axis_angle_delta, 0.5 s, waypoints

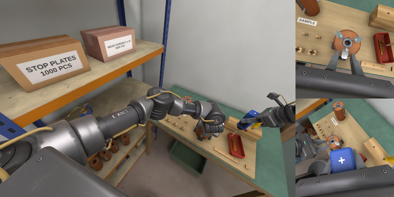R 656 -285 280, 33 47 -82, 82 -57 0, 42. L 616 -136 140, 52 -12 -85, -23 -97 0, 32. Base. Camera 127 34 739, 67 31 -67, 41 -91 0

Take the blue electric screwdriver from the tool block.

right position: -0.1 0.7 0.5; gripper: 3.2
left position: -1.5 0.7 2.3; rotation: -0.94 -0.34 -0.09 0.4; gripper: 5.9
base: 0.0 0.0 0.0
